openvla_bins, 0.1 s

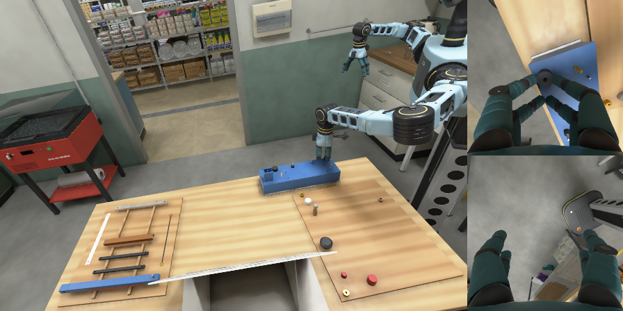R 704 -487 1371, 14 79 59, 57 42 -70, 112, tips 19 -66 131, 19 66 131, -19 66 131, -19 -66 131. L 394 7 1049, 14 78 61, -23 62 -75, 19, tips 18 17 130, 19 -18 131, -19 -7 128, -19 9 128. Base. Camera 770, -14 -79 -60

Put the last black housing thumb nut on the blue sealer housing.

128 128 128 128 128 128 255 128 128 128 128 128 128 128 128 128 128 128 128 130 126 130 134 160 152 9 128 128 128 128 128 128 128 128 128 128 128 128 128 128 128
